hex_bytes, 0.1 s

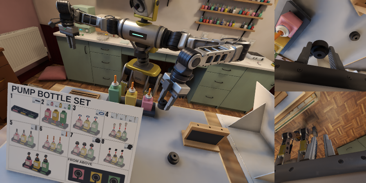R -382 309 798, 0 100 0, -88 0 47, 18. L 156 357 386, -20 98 -8, 39 0 -92, 42. Base. Camera 533, 7 62 78, 99 -11 0

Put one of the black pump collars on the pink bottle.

800800800800800800D667B46BA79B8377E78FCA8B800800800
